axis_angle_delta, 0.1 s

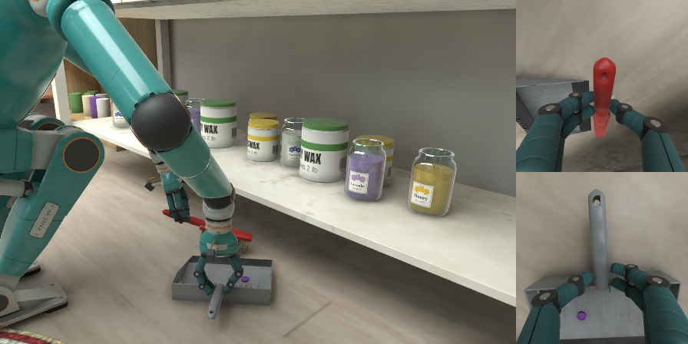R 365 -403 60, -5 -4 -100, -65 76 1, 26, tips 0 -22 146, 12 21 147, -12 21 146. L 474 -115 114, 17 -23 -96, 76 65 -2, 16, tips 0 17 145, 12 -16 146, -12 -17 147. Camera -159 -1048 628, 67 67 -32, 71 -71 2

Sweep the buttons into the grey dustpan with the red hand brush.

right position: 0.0 0.0 0.0; gripper: 2.6; thumb: 0.0 0.0 0.0; index: 0.0 0.0 0.0; middle: 0.0 0.1 0.1
left position: 3.6 3.0 -0.1; rotation: -0.71 -0.70 0.07 0.3; gripper: 0.1; thumb: 0.0 -2.2 -1.0; index: 0.0 1.6 -0.6; middle: 0.0 1.9 -0.8
